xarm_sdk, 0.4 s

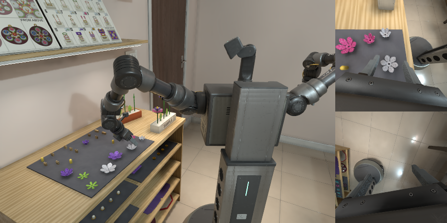R 361 -520 184, 0 0 -100, 0 -100 0, 110. L 82 555 58, 43 -40 -81, -69 -73 0, 64. Base. Camera -932 370 654, 92 -1 -38, -1 -100 1
right.set_servo_cartesian([360.8, -520.3, 183.6, -180.0, 0.0, 0.0])
right.set_gripper_position(850)
left.set_servo_cartesian([81.6, 554.8, 57.5, -179.8, -36.1, -43.6])
left.set_gripper_position(491)
base.move(0.0, 0.0, 0.0)

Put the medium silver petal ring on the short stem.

right.set_servo_cartesian([360.9, -520.1, 183.7, -180.0, 0.0, 0.0])
left.set_servo_cartesian([80.9, 555.7, 28.8, -179.8, -36.0, -43.5])
